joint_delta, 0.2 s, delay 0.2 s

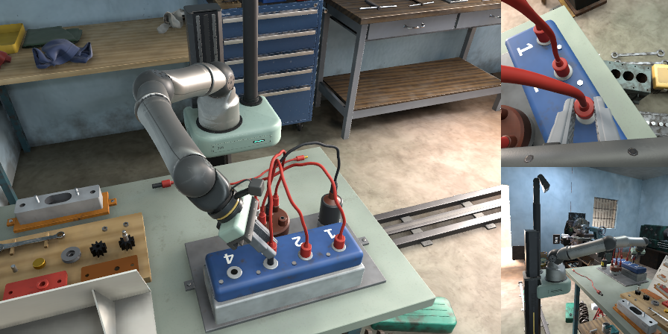R joints 44 68 71 59 -26 65 -63, 743 -57 175, 27 58 -77, 91 -42 0, 21. Torso joints 527. Base. Camera 1272 -255 819, -76 23 -61, 29 96 -1

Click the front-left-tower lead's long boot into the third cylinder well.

R507521504518480479500479 B500500500
